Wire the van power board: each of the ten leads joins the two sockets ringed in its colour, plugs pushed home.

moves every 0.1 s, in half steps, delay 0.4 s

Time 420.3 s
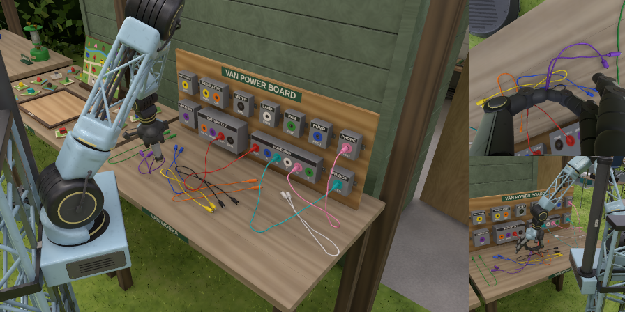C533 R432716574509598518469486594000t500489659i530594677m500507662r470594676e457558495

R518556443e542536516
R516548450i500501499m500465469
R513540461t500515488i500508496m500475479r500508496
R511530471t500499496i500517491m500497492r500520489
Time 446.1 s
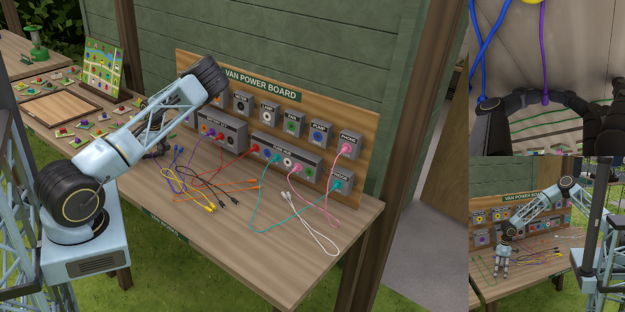C533 R413747625484597519410494458008t500481656i530619661m500512659r470618662e482617533

R500484500t500518490m500471479r500492504
R501462499t500521487m500468475r500492504
R501438499i500494504m500468476r500492504
R500422500503508494500t500518490i500493504m500472480r500492504e495454477
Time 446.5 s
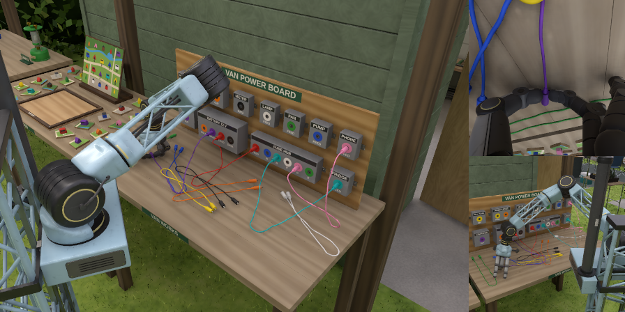C533 R413746625484597519410493458007t500481656i530616664m500512660r470608669e483617533

R500412500505524487500t500514492i500492505m500476484r500491504e473428482
R501414504504540480500t500512494i500492504m500479488r500492504e438404494
R504422516503552473500t500514492i500494504m500476485r500497501e404400514
R508440533501558469500t500517490i500494503m500472481r500501500
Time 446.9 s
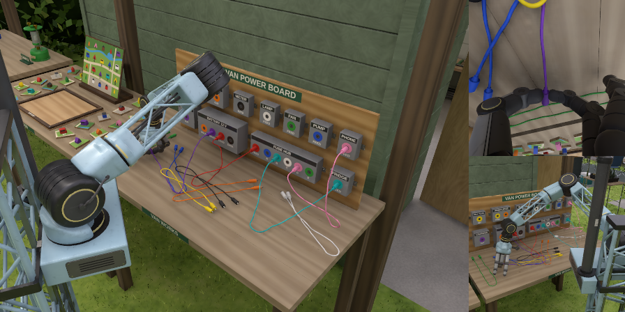C533 R413739624484597519410493458006t500482657i530608668m500512660r470599674e482612531

R515462549499560469500t500519488i500495503m500470477r500503499
R520480558496560469500t500522485i500496502m500466472r500503499
R527494562493560469500r500502499e403532578
R531502564490560468500e408560584
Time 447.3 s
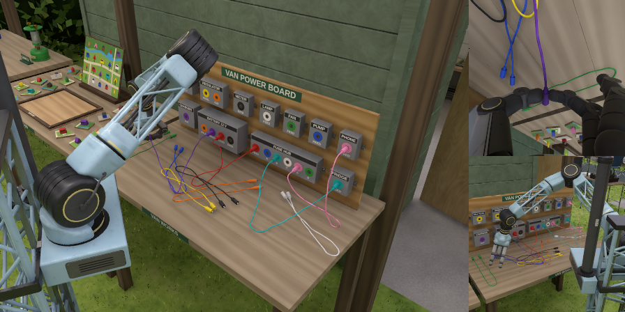C533 R414722626502597524402506483006t500482657i530599673m500512660r470590678e471595529

R534508558487556471500e415576582
R532512552487550477500
R533512548487544480500
R540516550491532484500
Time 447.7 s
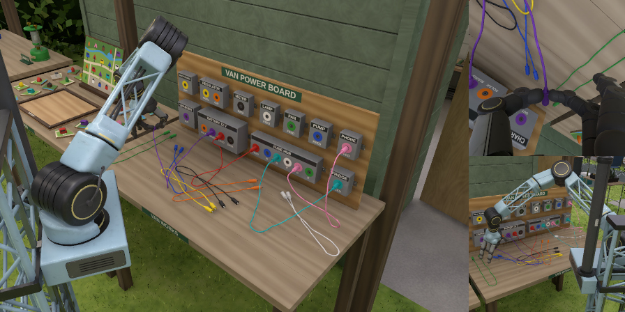C533 R419716637532594514407527525006t500483657i530595676m500512660r470593677e450592542

R546518556493518490500
R547518552
R540516544500502497500
R531512534
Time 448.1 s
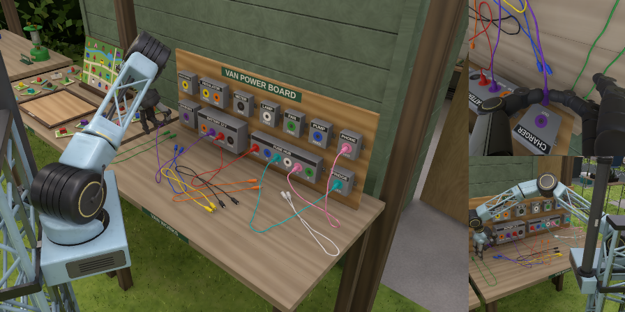C533 R427717648548587489429545553006t500483657i530594676m500512660r470594677e434609557

R522508524
R514504512t500521486m500467474
Rt500518489i500496502m500471479r500497501
Rt500515491i500492503m500475483r500493503
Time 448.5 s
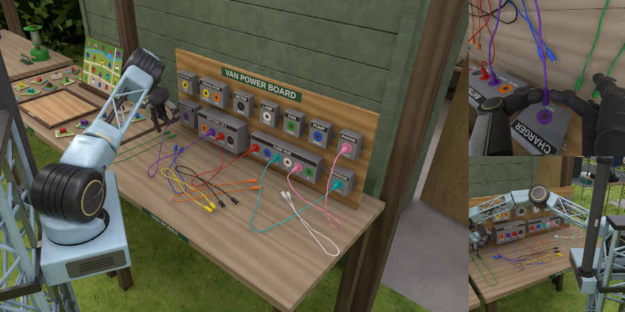C533 R436720658550585482436550558006t500483657i530594676m500512660r470594677e428624564

Rt500511494m500480488
Rt500510495i500498501m500482490r500498501
R503498503i500503499m500482489r500502499
R505496506499502501500t500510494i500505498r500504498
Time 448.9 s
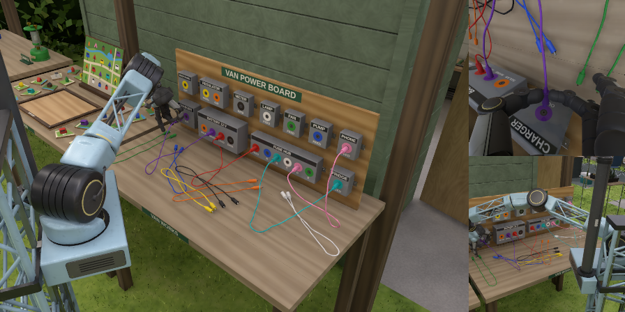C533 R439722662550585482436550558006t500483657i530594677m500512660r470594677e427627566

R507496507
R508498509500504503500i500504499r500503499
R508496509
R508496509499504501500
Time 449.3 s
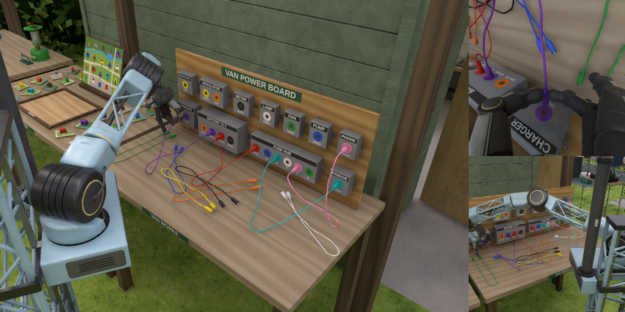C533 R439722662551585483436550558006t500482658i530589679m500512661r470589679e427627566

R507498507
R507500507
R508500506
R510504505
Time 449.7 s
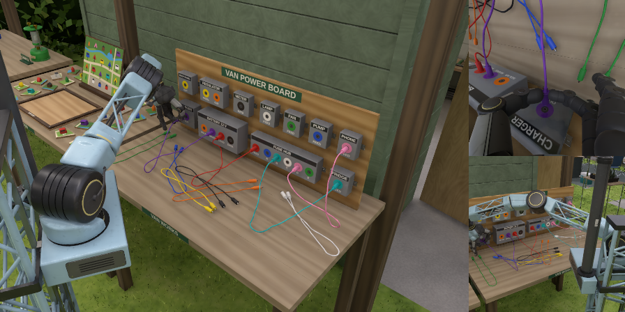C533 R441721664549585481436549559006t500482657i530594677m500512661r470593677e426630567

R508504506
R508502506
R511500509t500513493i500500499m500479487r500501499
R512498510t500515491m500476484
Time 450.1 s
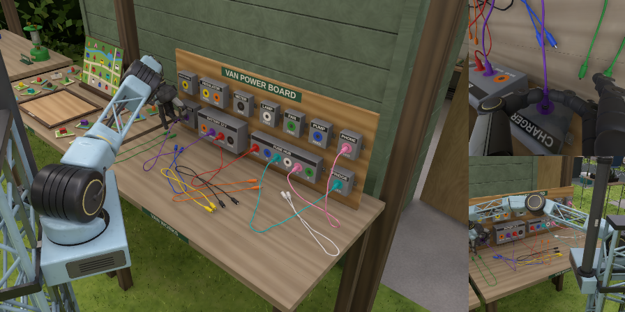C533 R442721665548585480437550560006t500482657i530594677m500512661r470594677e425634568

R515498513t500517489m500473481
R515498513t500519488m500470478
R516500515t500521486m500467474
R515500513t500522485m500466472
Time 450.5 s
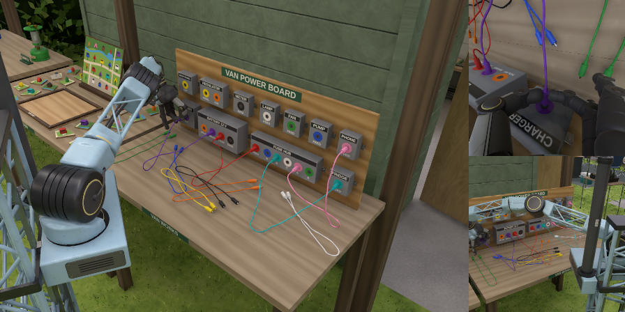C533 R443721666548585480437550560006t500482657i530594677m500512660r470594677e424636568

R500500500
R501500499
hold
hold
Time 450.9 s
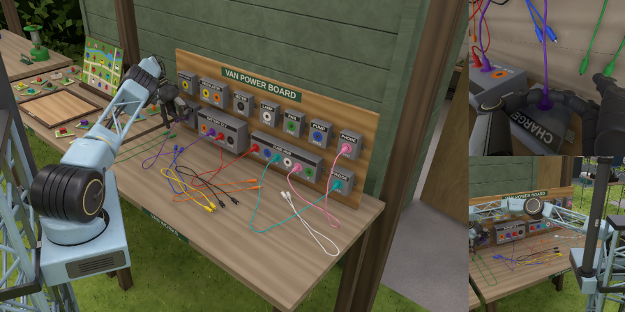C533 R444721668548585479437550560006t500482657i530594676m500511660r470594676e422639569

hold
hold
R503498500
hold
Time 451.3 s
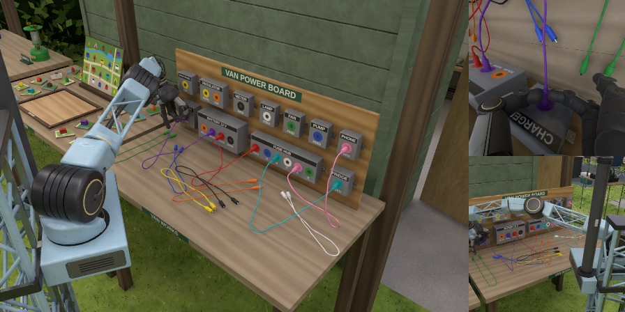C533 R444721667548585480437550560005t500482657i530594676m500511660r470594676e423637569

hold
R503498500t500512493m500481488
Rt500500499m500499500
R504498502t500499500m500500501
Rt500499500m500501500
Rt500499500
R499500496t500499500i500502499m500501499r500502499
R485500481t500495500i500504498m500505499r500504498
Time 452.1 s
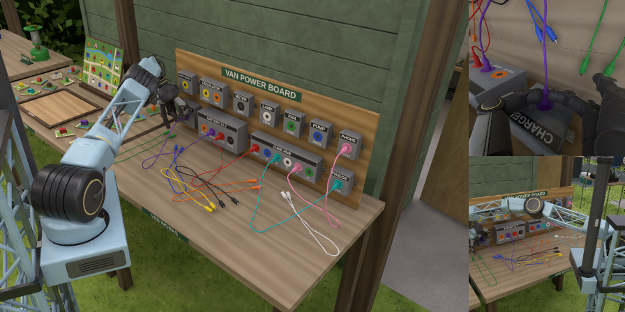C533 R444721667548585480437550560007t500481657i530594676m500512661r470594676e423637569

R469498463i500516491m500507499r500516491
R449484447t500495501i500520489r500520489
R434468436t500499501i500517490m500502500r500517489
R424448434500502503500t500497500i500512492m500503500r500513491e511412471
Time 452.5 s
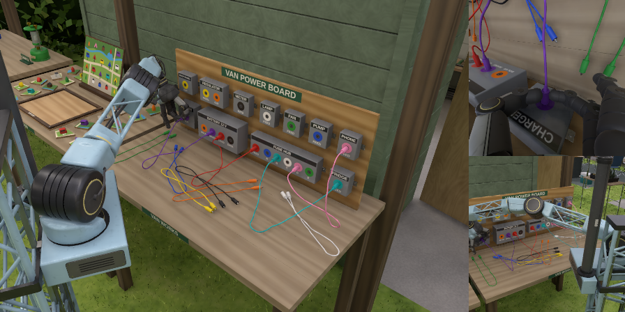C533 R444721667548585480437550560010t500480657i530595676m500514661r470595676e423637569

R427436434t500497500i500510492m500504500r500511492e510416466
R452448427503500506500t500498500i500509493r500507495
R479470414504498510500r500505496
R503486402505498512500
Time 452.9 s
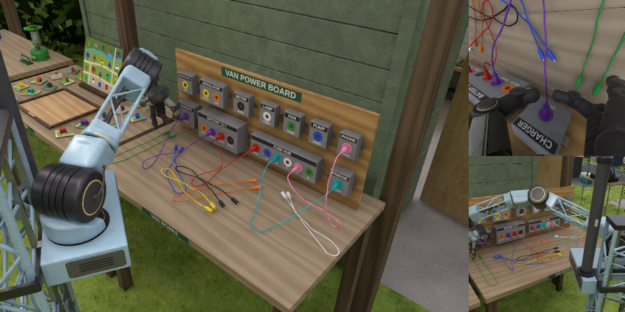C533 R432717656549585480437550560020t500476658i530614665m500520660r470614665e426622564

R517498400508496515500t500501500e573418426
R525506396511494517500t500504500m500498500e580424419
R535510390510494520500t500506500m500495500e579424409
R535512384510494520500e574426403
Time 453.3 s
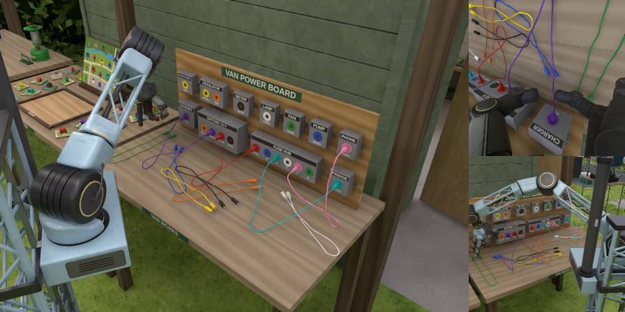C533 R424708640546587484434545560026t500474658i530625657m500523660r470624658e432603555

R534512383510494520500m500495500e568432397
R535512381510494520500t500499500m500499500e561438395
R535512384510494520500t500505497i500498502m500489495r500497503e554444394
R533512388510494520500t500501500i500500499m500499500r500500499e549450396
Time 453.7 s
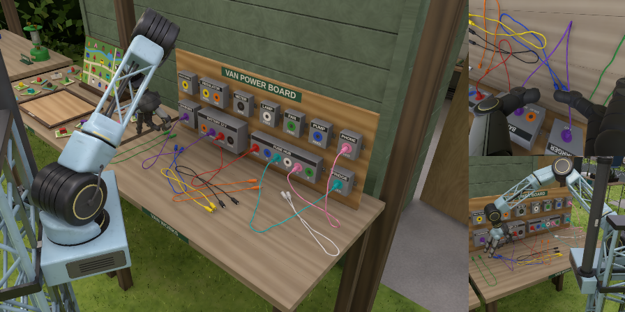C533 R429710618536593493427533560020t500477658i530625657m500521660r470624657e447585538

R532512392509494519500t500502499i500499500m500496499r500499500e543458399
R530512397509494519500t500500501i500501499m500504502r500501499
R530516397508494520500t500500501i500505496r500505496
R532522395506492519500i500505496r500505496e515468413
